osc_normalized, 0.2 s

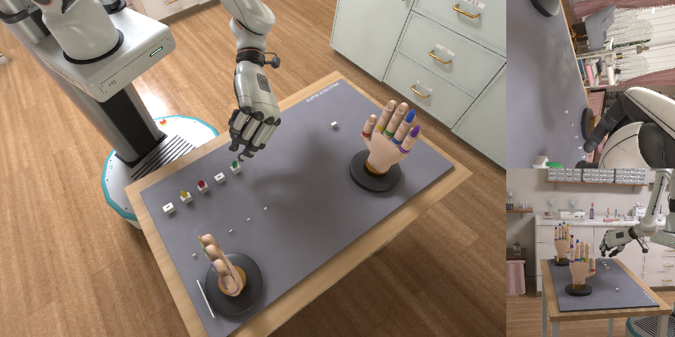R 582 3 830, -14 -68 -72, 95 -30 10, 4, tips 22 48 176, 22 85 178, 9 62 106, -14 57 94, -30 55 84. Base. Camera 885 -257 1373, -38 37 -85, 79 61 -8

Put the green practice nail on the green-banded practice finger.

[-0.063, -0.037, -0.089, -0.035, -0.013, -0.067, 0.93, 0.000, 0.000, 0.000, 0.000, 0.000, 0.000, 0.000, 0.000, 0.000, 0.000, 0.000, 0.000, 0.000, 0.000, 0.000, 0.000, 0.000, 0.000]
